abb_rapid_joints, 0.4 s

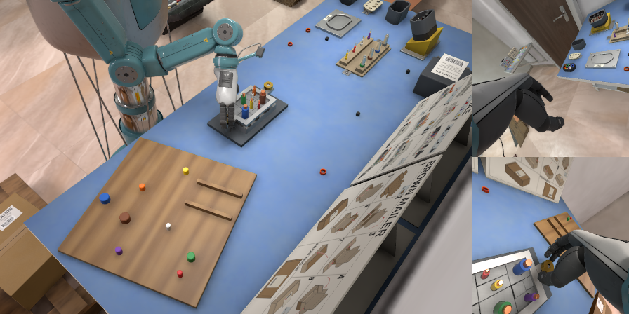R joints 16 -4 -15 100 -41 -115 84, 413 -245 66, 1 0 -100, 7 -100 0, 33, tips 15 23 124, 24 70 125, 7 71 125. L joints 71 101 -76 123 56 -62 64, 378 498 247, 0 0 -100, -87 -50 0, 26, tips 15 -18 124, 15 -75 125, 7 -43 74. Torso joints 424. Base. Camera 592 -1006 858, -13 62 -78, 98 21 0
T_ROB_R: MoveAbsJ [15.7,-3.5,-15.4,100.1,-40.8,-115.0,84.4], vmax, fine, tool0;
T_ROB_R: g_MoveTo 33.1;
T_ROB_R: Set_thumb [14.6,22.6,124.0];
T_ROB_R: Set_index [23.8,70.4,125.2];
T_ROB_R: Set_middle [6.8,71.1,124.9];
T_ROB_L: MoveAbsJ [71.4,100.5,-75.8,123.2,56.4,-62.0,63.7], vmax, fine, tool0;
T_ROB_L: g_MoveTo 26.2;
T_ROB_L: Set_thumb [14.7,-18.1,124.2];
T_ROB_L: Set_index [14.9,-75.1,125.3];
T_ROB_L: Set_middle [6.6,-43.3,74.4];
Set_torso [424.3];
Set_base [0.0,0.0,0.0];

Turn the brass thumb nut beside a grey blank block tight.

T_ROB_R: MoveAbsJ [11.3,4.4,-20.3,108.6,-32.3,-109.9,75.4], vmax, fine, tool0;
T_ROB_R: g_MoveTo 33.0;
T_ROB_R: Set_thumb [14.6,22.8,124.0];
T_ROB_R: Set_index [23.8,70.5,125.2];
T_ROB_R: Set_middle [6.8,71.1,124.8];
T_ROB_L: MoveAbsJ [71.4,100.5,-75.7,123.4,56.3,-62.1,63.8], vmax, fine, tool0;
Set_base [0.0,-0.1,0.0];
